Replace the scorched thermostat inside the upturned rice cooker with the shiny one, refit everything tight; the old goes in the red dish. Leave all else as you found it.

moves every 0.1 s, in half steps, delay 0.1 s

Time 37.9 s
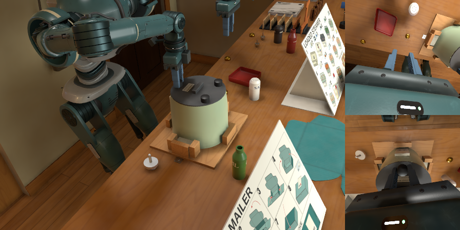C537 R494649489500600500511500599027e449578430 L543631547500600500450500413030e526587619

R503498499500428500500
hold
hold
hold
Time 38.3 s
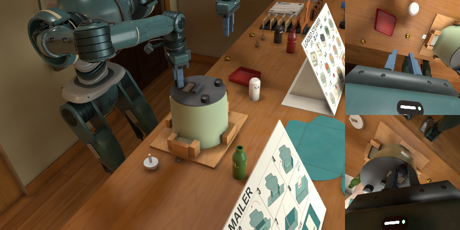C537 R494649489500600500468500595027e450579430 L543631547500600500450500413030e526587619

R500500500500500500500
hold
hold
hold
R500500500500500500500
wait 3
R500500500500506500511
R500498500500518500500
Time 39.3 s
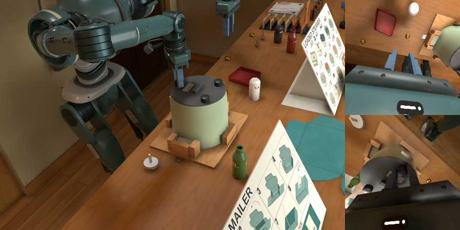C537 R494649489500600499469500595033e450579430 L543631547500600500450500413030e526587619

R499500502502556501500
R499500502502596501500
R500500500500618500500e498482506
R500500500500622500500
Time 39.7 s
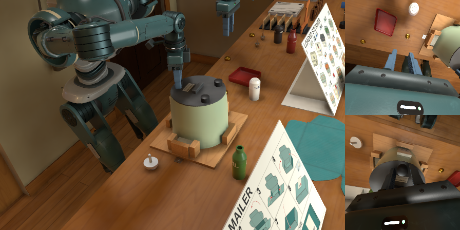C537 R494649489500600500528500596038e449577430 L543631547500600500450500413030e526587619

R500500500500624500500
R500500500500624500500e499478508
R500500500500622500500
R499498502500622500500
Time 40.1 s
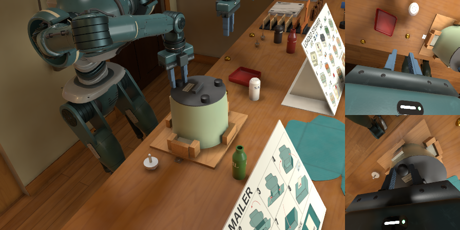C537 R494649489500600500592500538038e449572432 L543631547500600500450500413030e526587619

R500500500500622500500e497476509
R500500500500624500500
R500500500500624500500
R500500500502622501500e497474514
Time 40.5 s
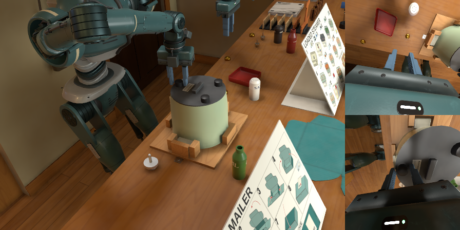C537 R494649489500600500593500463038e449569434 L543631547500600500450500413030e526587619

R500500500502624501500
R500498500500622500500
R499500502500622500500
R499500502500622500500e499468523
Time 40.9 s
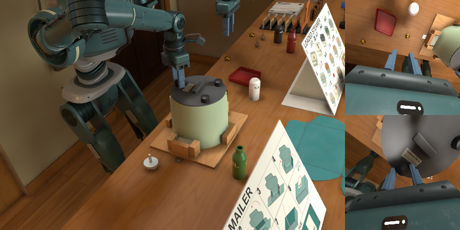C537 R494649489500600500518500402038e448562437 L543631547500600500450500413030e526587619

R500500500499622502500
R500500500499624502500
R500500500500622500500e496464530
R500500500500622500500
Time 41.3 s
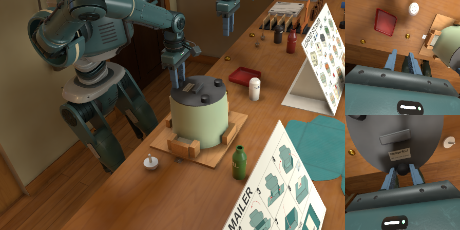C537 R494649489500600500434500425038e448555443 L543631547500600500450500413030e526587619

R500500500500622500500
R500500500500614500500
R500500500500572500500
R500500500500528500500
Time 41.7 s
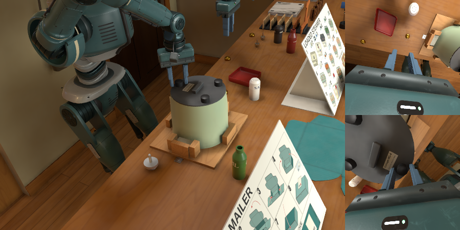C537 R494649489500600500401500489038e447549450 L543631547500600500450500413030e526587619

hold
hold
R500498500500494500462
R500498500500484500500
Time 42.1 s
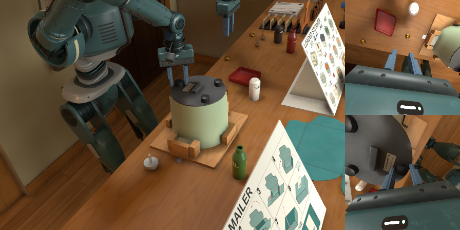C537 R494649489500600500400500491038e447549450 L543631547500600500450500413030e526587619

R500500500500444500500
R500500500500404500500
R500500500500382500500
R500500500500378500500e504534470
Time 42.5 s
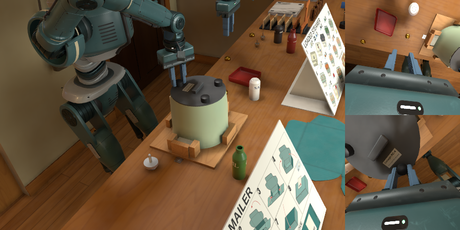C537 R494649489500600500422500437026e448554444 L543631547500600500450500413030e526587619

R502500501500376500500
R502500501500376500500
R502500501500376500500
R502500501500378500500e503528480
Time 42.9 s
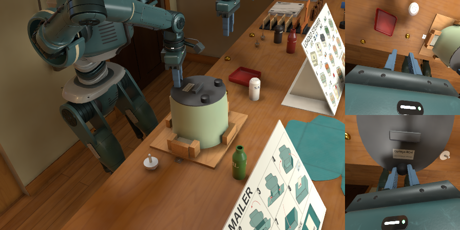C537 R494649489500600500501500400026e448561438 L543631547500600500450500413030e526587619

R502500501500378500500
R502500501501378498500
R502500501501376498500e501526485
R501500503501376498500
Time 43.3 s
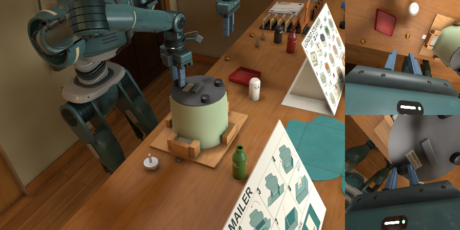C537 R494649489500600500578500438026e448567434 L543631547500600500450500413030e526587619

R501500503500378500500
R501500503500378500500e503520491
R499500502501378498500
R499500502501376498500
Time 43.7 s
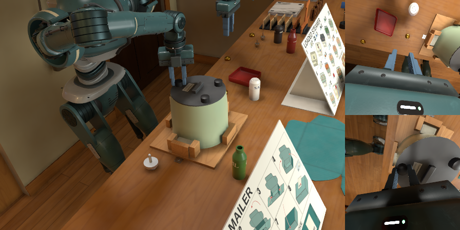C537 R494649489500600500598500522026e449572432 L543631547500600500450500413030e526587619

R499500502500376500500
R497500501500376500500e501518492
R497500501500376500500
R497500501500376500500e500514494
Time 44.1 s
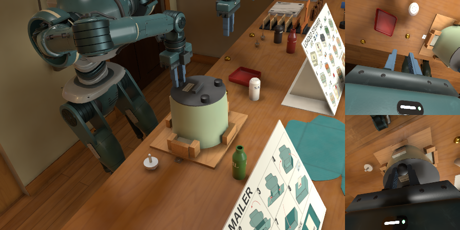C537 R494649489500600499544501590026e449576430 L543631547500600500450500413030e526587619

R497500501502378501500
R498500499500384500500
R498500499500428500500
R498500499500472500500
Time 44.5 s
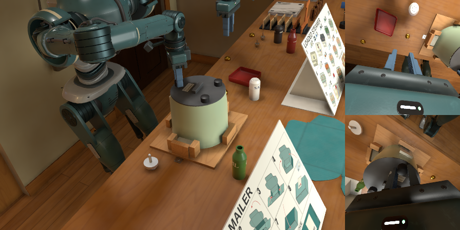C537 R494649489500600500471500596026e450580429 L543631547500600500450500413030e526587619

hold
hold
R498500499500506500512
R500500500502518501500
